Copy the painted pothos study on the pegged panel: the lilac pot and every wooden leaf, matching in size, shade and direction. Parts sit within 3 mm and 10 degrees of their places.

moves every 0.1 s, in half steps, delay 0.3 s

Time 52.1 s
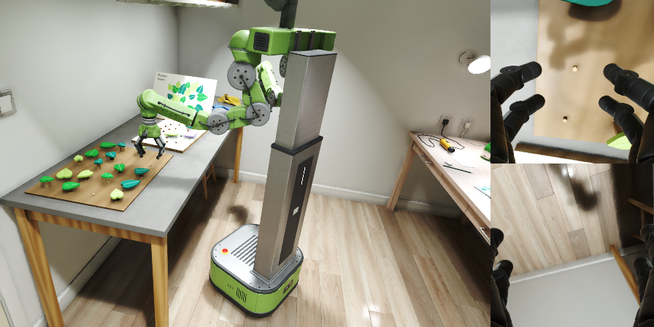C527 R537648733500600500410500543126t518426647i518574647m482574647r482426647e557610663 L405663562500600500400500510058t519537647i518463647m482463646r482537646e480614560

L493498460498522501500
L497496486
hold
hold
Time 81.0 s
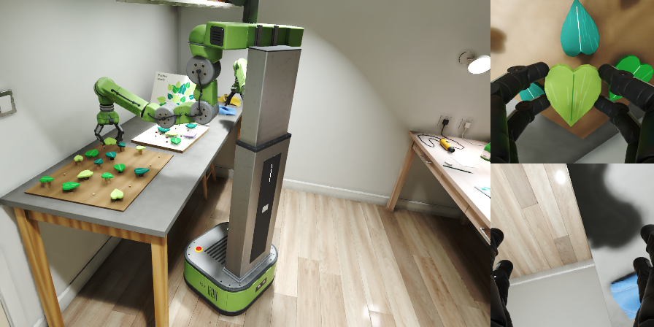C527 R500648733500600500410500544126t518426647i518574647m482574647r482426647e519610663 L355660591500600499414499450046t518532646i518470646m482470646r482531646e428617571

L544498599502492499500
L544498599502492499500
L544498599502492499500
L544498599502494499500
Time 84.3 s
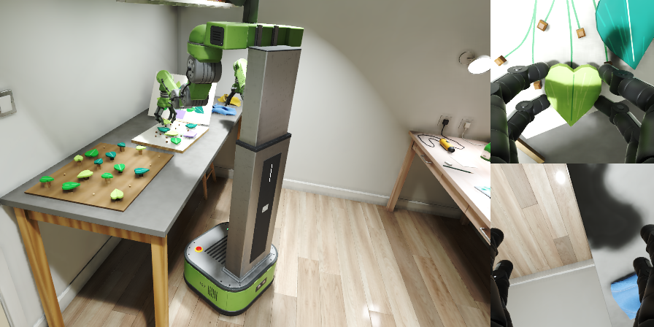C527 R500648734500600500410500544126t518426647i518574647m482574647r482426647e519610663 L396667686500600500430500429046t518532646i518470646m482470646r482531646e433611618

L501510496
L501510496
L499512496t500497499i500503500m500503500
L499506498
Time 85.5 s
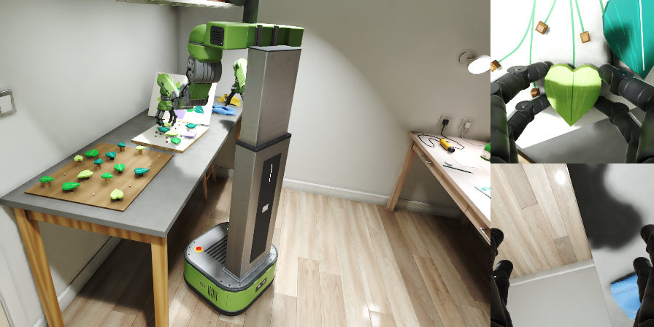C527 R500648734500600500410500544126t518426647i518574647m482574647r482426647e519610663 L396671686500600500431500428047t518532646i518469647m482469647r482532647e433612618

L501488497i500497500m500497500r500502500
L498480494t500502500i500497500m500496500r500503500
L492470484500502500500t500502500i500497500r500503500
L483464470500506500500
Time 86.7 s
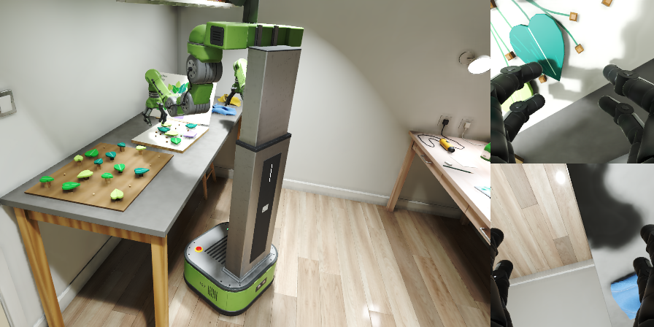C527 R500648733500600500410500544126t518426647i518574647m482574647r482426647e519610663 L382663661500600501419500441057t518537646i518463647m482463647r482537646e429618600

L442500397498520501500
L442500399498520501500
L442500399498520501500
L443500401498518501500
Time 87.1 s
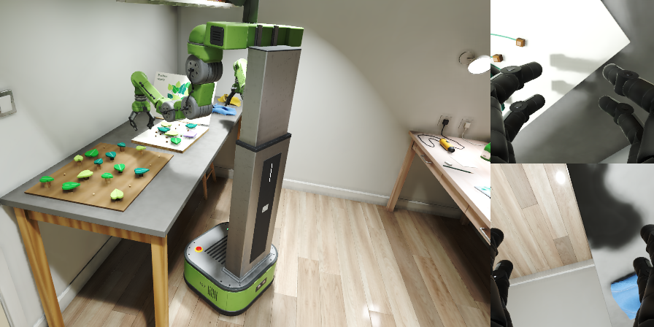C527 R500648734500600500410500544126t518426647i518574647m482574647r482426647e519610663 L370663640500600501411500454057t518537646i518463647m482463647r482537646e427619590

L443500401498518501500
L443498401498520501500
L443498401500520500500
L443498401498520501500
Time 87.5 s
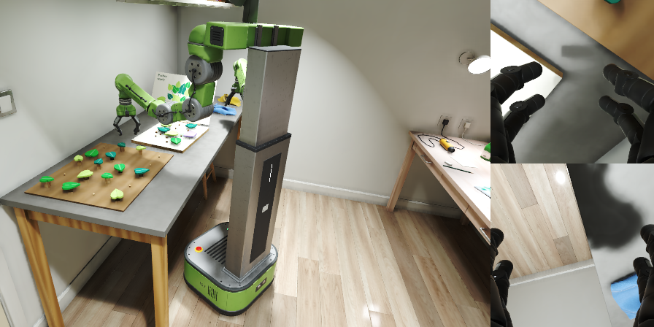C527 R500648733500600500410500544126t518426647i518574647m482574647r482426647e519610663 L357663619500600501406500467057t518537646i518463647m482463647r482537646e422618581

L442500399498520501500
L443498401499518503500
L447500406501518502500
L453504417501516502500
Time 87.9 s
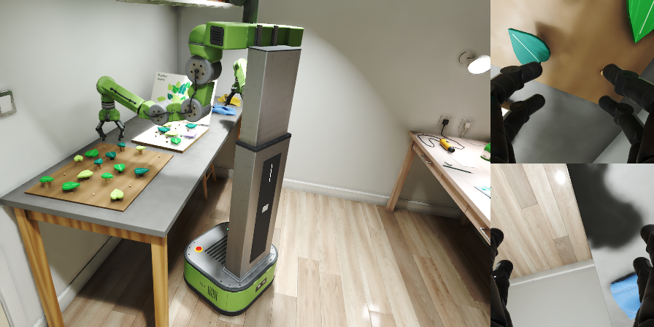C527 R500648733500600500410500544126t518426647i518574647m482574647r482426647e519610663 L345663598501600500402501482057t518537646i518463647m482463647r482537646e416615574

L467506440499512503500
L481508464498506501500
L495506485
hold
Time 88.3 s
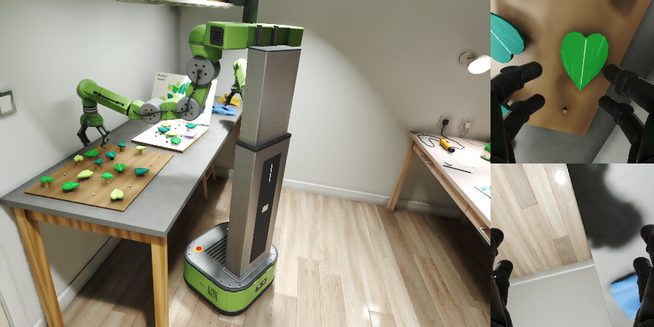C527 R500648733500600500410500544126t518426647i518574647m482574647r482426647e519610663 L334664579500600501400500494057t518537646i518463647m482463647r482537646e409612567

L503498501499500503500
hold
L504502501
L505514502
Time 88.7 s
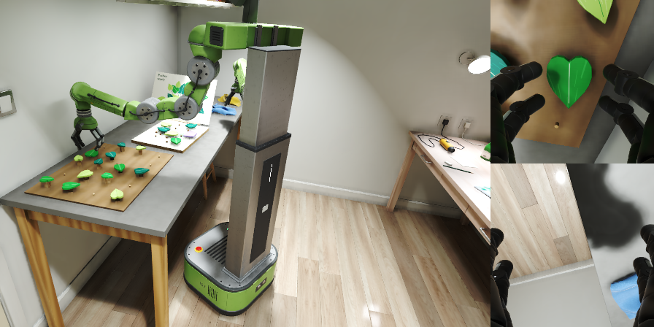C527 R500648733500600500410500544126t518426647i518574647m482574647r482426647e519610663 L332665576500600500400500496057t518537646i518463647m482463647r482537646e408612567

L506526504
L505534502
L504536501t500498500i500503500m500503500r500497500
L502526499t500495500i500505500m500505500r500495500
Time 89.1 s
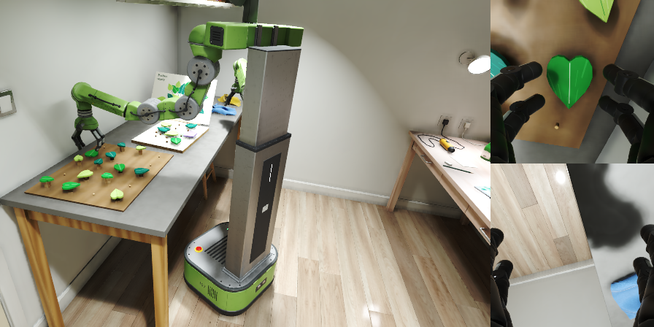C527 R500648733500600500410500544126t518426647i518574647m482574647r482426647e519610663 L332667577500600500400500496057t518537646i518463647m482463647r482537646e409614567

L502512499i500505500m500505500
Lt500496500i500505500m500505500r500495500
L502502499t500499500i500501500m500501500r500499500
L502500499t500497500i500505499m500505499r500495499
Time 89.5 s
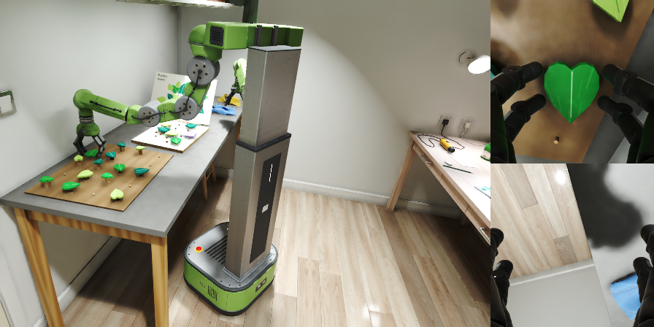C527 R500648733500600500410500544126t518426647i518574647m482574647r482426647e519610663 L333674577500600500400500496051t518533646i518466647m482466647r482534646e409616567

Li500505499
Lt500497500i500506499m500506499r500495499
L502496499m500505499
L502490499
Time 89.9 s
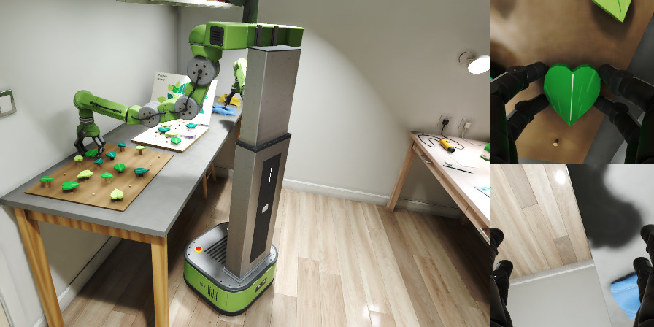C527 R500648733500600500410500544126t518426647i518574647m482574647r482426647e519610663 L333674577500600500400500496046t518531646i518469647m482469646r482531646e409616567

L502480499t500497499
L506460504
L512442515500502500500
L528442539
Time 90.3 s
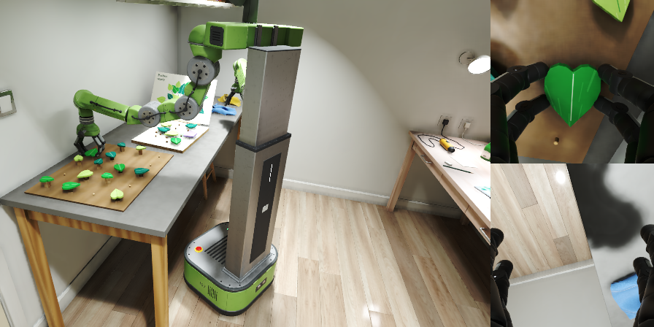C527 R500648733500600500410500544126t518426647i518574647m482574647r482426647e519610663 L333672577500600500400500496046t518531647i518469647m482470646r482531646e409615567

L547456564500504500500
L560474583499506498500
L565490592501506497500e537504534
Re498500501 L566498594501504497500e538504531
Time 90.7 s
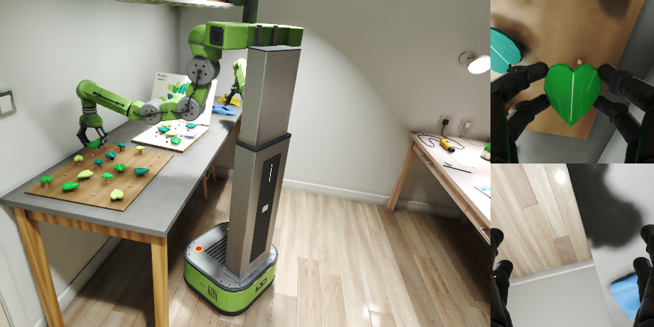C527 R500648733500600500410500544126t518426647i518574647m482574647r482426647e519610663 L338662585499600500400499497046t518531646i518469647m482470646r482531646e413614570

L566500594500504500500
L565500592500506500500
L565498592501506497500
L565498592501504497500
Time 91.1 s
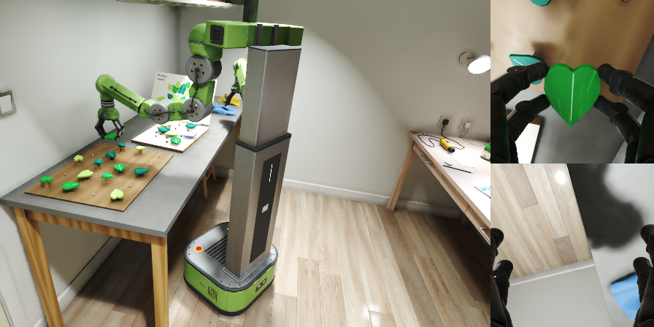C527 R500648733500600500410500544126t518426647i518574647m482574647r482426647e519610663 L351661605499600500400499501046t518531646i518469647m482470646r482531646e422615577

L563500592502504499500
L565500592502506499500
L565498592
L565498592502504499500
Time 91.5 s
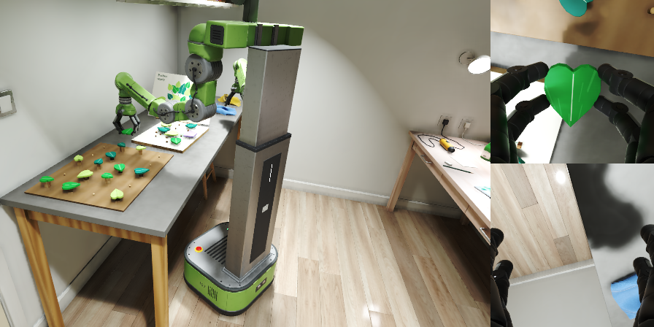C527 R500648733500600500410500544126t518426647i518574647m482574647r482426647e519610663 L365661625499600500400499505046t518531646i518469647m482470646r482531646e428617584

L565498592502506499500
L565498590502506499500
L565498590502506499500
L563498591
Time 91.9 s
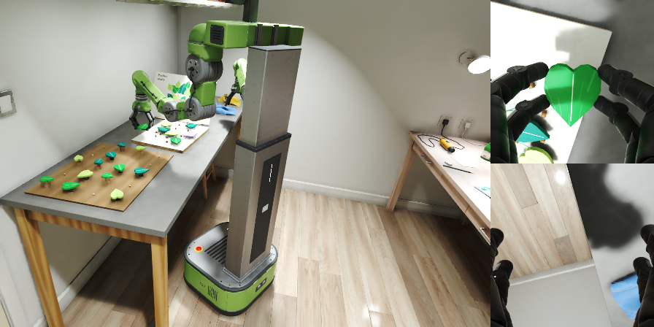C527 R500648733500600500410500544126t518426647i518574647m482574647r482426647e519610663 L379661645499600500400499508046t518531646i518469647m482470646r482531646e432617592

L563498591502504499500
L565498590500506500500
L565498590502506499500
L563498591502506499500
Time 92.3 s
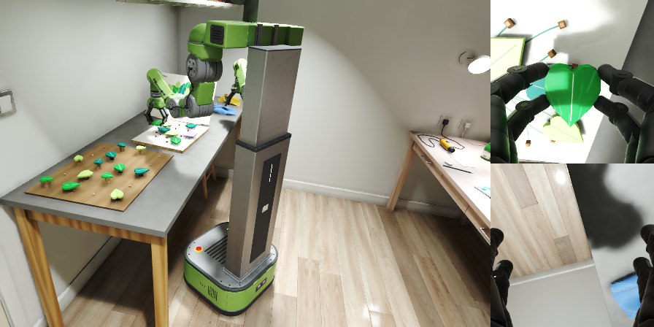C527 R500648734500600500410500544126t518426647i518574647m482574647r482426647e519610663 L392661665500600500401500512046t518531646i518469647m482470646r482531646e435615603

L562500589
L558510582503504501500
L549520570503504501500
L531526542
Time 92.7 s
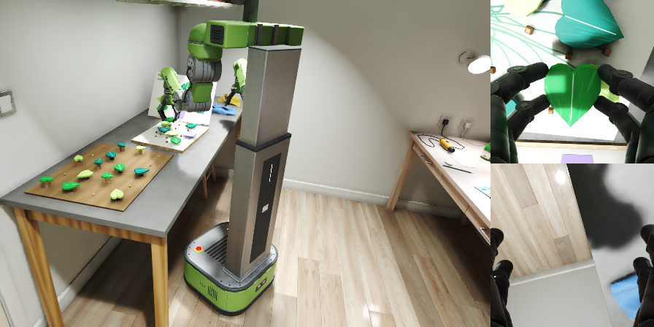C527 R500648734500600500410500544126t518426647i518574647m482574647r482426647e519610663 L406661685500600499401500516046t518531646i518469647m482470646r482531646e438610616

L513524519504502499500
L503516501
hold
L499500496
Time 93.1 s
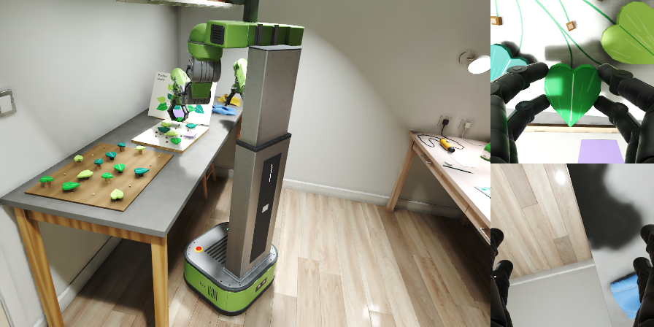C527 R500648734500600500410500544126t518426647i518574647m482574647r482426647e519610663 L413666696500600499402500518046t518531646i518469647m482470646r482531646e440607623

hold
hold
L501502496500496500500
L501506496500494500500
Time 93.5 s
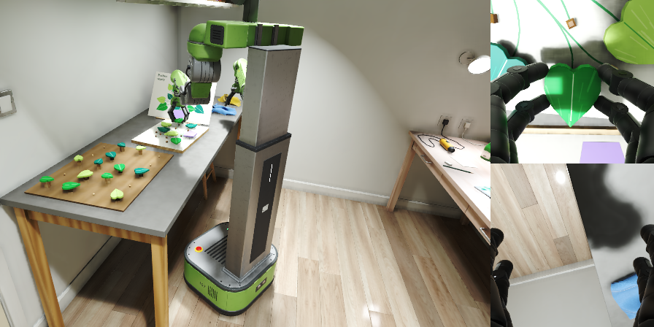C527 R500648733500600500410500544126t518426647i518574647m482574647r482426647e519610663 L413667696500600500402500518046t518531646i518469647m482470646r482531646e440607623

L501508496
L499508496
L499508496
L501508497
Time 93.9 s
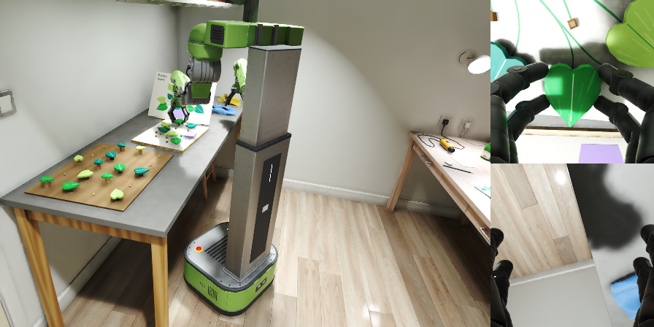C527 R500648734500600500410500544126t518426647i518574647m482574647r482426647e519610663 L413668696500600500401500516046t518531646i518469647m482470646r482531646e440607623

L501510497
L501512497
L499506498
hold
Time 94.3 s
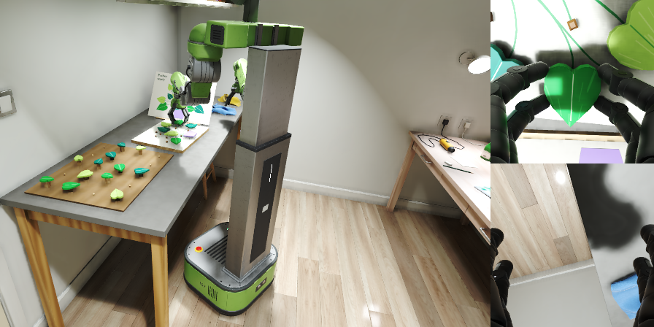C527 R500648734500600500410500544126t518426647i518574647m482574647r482426647e519610663 L413671696500600500401500516045t518531646i518469647m482470646r482531646e440608623

hold
Lt500498500i500502500m500502500r500498500
L499496496t500501500i500500501m500501500r500499500
Li500499500m500499500r500501500
Lt500502500i500499500m500498500r500502500
L501496497t500502500i500498499m500498500r500503500
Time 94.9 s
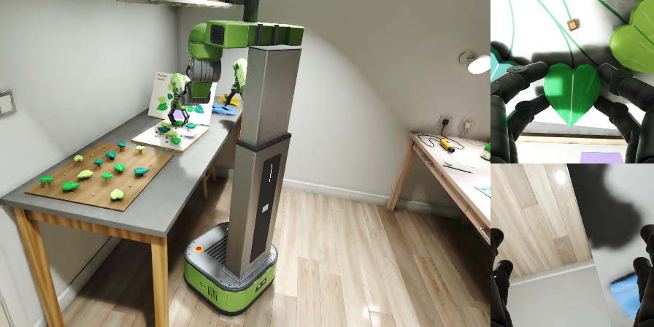C527 R500648734500600500410500544126t518426647i518574647m482574647r482426647e519610663 L413671696500600500401500516046t518531646i518469647m482469646r482531646e440608623

L501494497t500502500i500497500m500498500r500503500
L501488497i500498500m500498500
L501482496
L495470487500496500500t500501500i500499500
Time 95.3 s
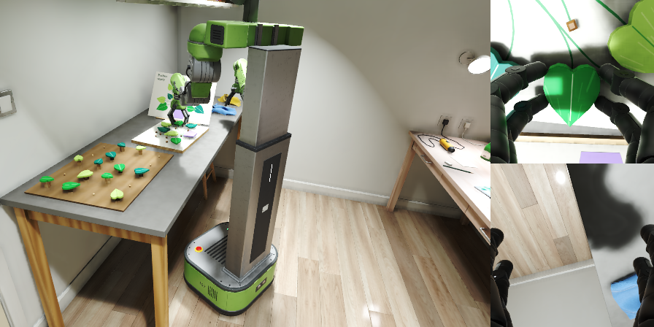C527 R500648734500600500410500544126t518426647i518574647m482574647r482426647e519610663 L413671696500600500401500516050t518533646i518467647m482467646r482533646e440608623

L488466470500494500500m500499500
L472470442500490500500
L459482417500484500500
L452492402500480500500
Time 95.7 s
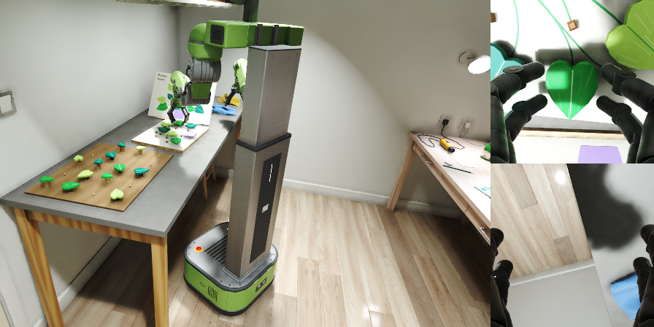C527 R500648734500600500410500544126t518426647i518574647m482574647r482426647e519610663 L412666694500600500401500514053t518535646i518465647m482466646r482534646e440609621

L449498399497480499500
L449500399497480499500
L449500401497480499500
L449500401498480501500
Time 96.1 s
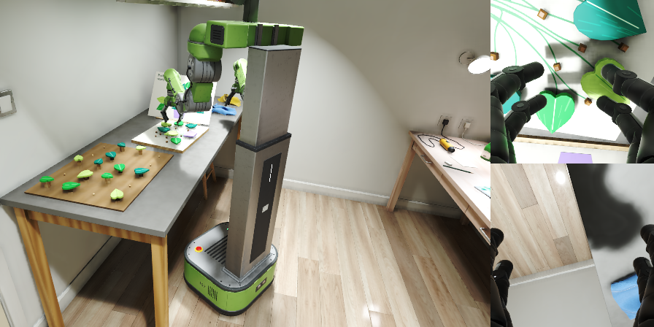C527 R500648733500600500410500544126t518426647i518574647m482574647r482426647e519610663 L404663677499600501400499502054t518535646i518465647m482465646r482534646e438617607

L449500399498480501500
L449500399497480499500
L449500401497480499500
L449500401498480501500
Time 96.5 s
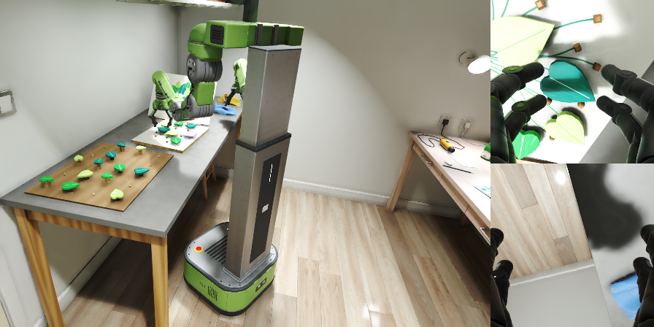C527 R500648734500600499410500544126t518426647i518574647m482574647r482426647e519610663 L393663657499600501401500488054t518535646i518465647m482465646r482534646e437621594

L449502401498480501500
L449502399498480501500
L449500399498480501500
L449498401498480501500
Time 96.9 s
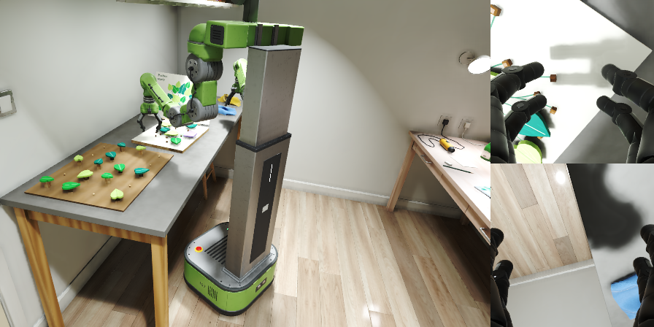C527 R500648733500600500410500544126t518426647i518574647m482574647r482426647e519610663 L382663636500600501404500474054t518535646i518465647m482465646r482534646e436623584

L449500401497480499500
L452500402497480499500
L450498403498480501500
L450500403501480502500
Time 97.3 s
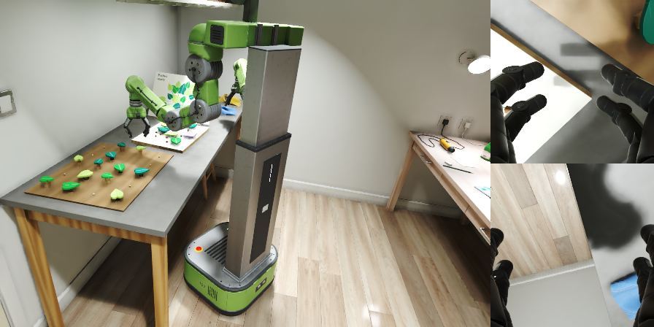C527 R500648733500600500410500544126t518426647i518574647m482574647r482426647e519610663 L371663615500600501409500460054t518535646i518465647m482465646r482534646e434623576

L452500404500482500500
L456502409498482501500
L460504421498484501500
L472508444498488501500
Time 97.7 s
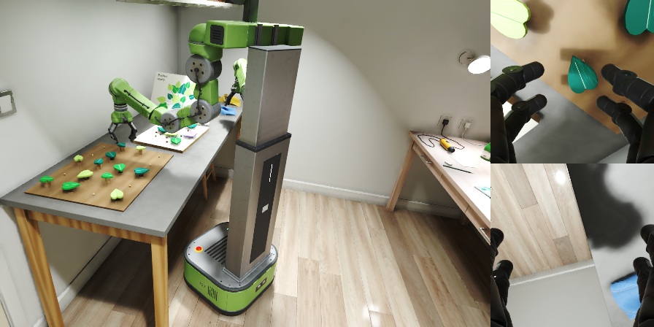C527 R500648733500600500410500544126t518426647i518574647m482574647r482426647e519610663 L361663595500600501415501447054t518535646i518465647m482465646r482534646e430623570

L484508465499494503500
L495506485499498503500
hold
L502498499
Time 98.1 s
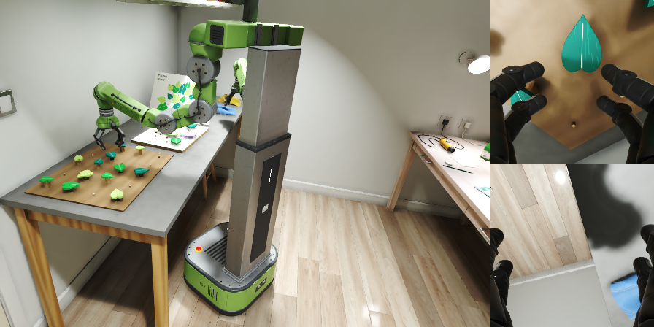C527 R500648733500600500410500544126t518426647i518574647m482574647r482426647e519610663 L353665580501600500421501438054t518535646i518465647m482465646r482534646e426623566

hold
hold
hold
L503500501
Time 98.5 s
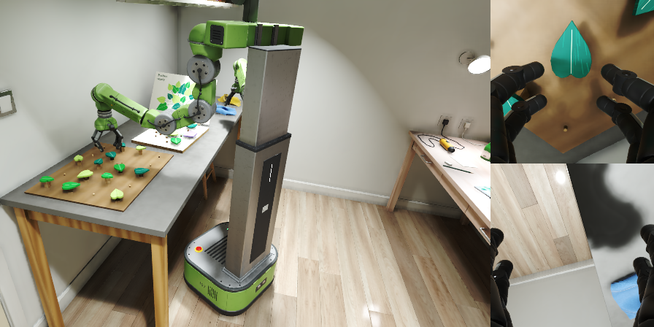C527 R500648733500600500410500544126t518426647i518574647m482574647r482426647e519610663 L353665579500600500422500438054t518535646i518465647m482465646r482534646e426623566

hold
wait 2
L504510499500498500500
L504520499
L504524499
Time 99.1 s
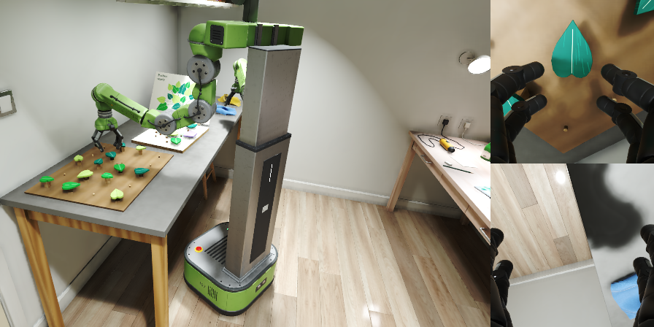C527 R500648733500600500410500544126t518426647i518574647m482574647r482426647e519610663 L353665579500600500422500438054t518535646i518465647m482465646r482534646e426623566

L502524499t500498500i500503500m500503500r500498500
L502518499t500496500i500505500m500505500r500495500
L502510499t500496500i500505500
Lt500496500i500505500m500505500r500496500
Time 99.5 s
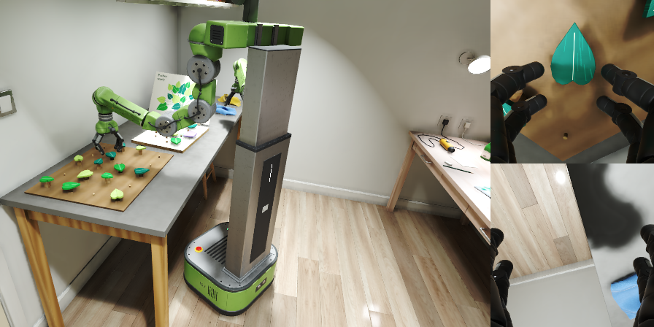C527 R500648733500600500410500544126t518426647i518574647m482574647r482426647e519610663 L353670579500600500422500437053t518535646i518465647m482466646r482534646e427625566

L501500497t500496500i500504500m500504500r500496500
Lt500498500i500505499m500504500
Lt500498499i500506498m500504499r500496499
L502498499t500496499i500507498m500504499r500496499
